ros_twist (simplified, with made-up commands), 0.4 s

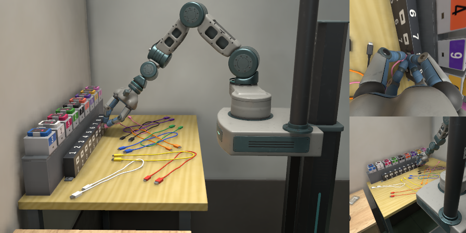R 604 -152 62, 63 27 -73, 58 -78 22, 11, tips 0 -20 157, 8 0 158, 0 10 159, -9 0 157. Base. Camera 266 1257 479, 5 -96 -27, -100 -5 0

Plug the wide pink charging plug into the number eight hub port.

twist: {linear: {x: -0.001, y: 0.000, z: 0.001}, angular: {x: 0.00, y: 0.00, z: 0.00}}
gripper: {position: 0.000}
thumb: {thumb_x: 0.000, thumb_y: 0.014, thumb_z: -0.013}
index: {index_x: -0.022, index_y: 0.000, index_z: -0.024}
middle: {middle_x: 0.000, middle_y: -0.020, middle_z: -0.024}
ring: {ring_x: 0.023, ring_y: 0.000, ring_z: -0.024}
cmd_vel: {linear: {x: 0.000, y: 0.000}, angular: {z: 0.000}}
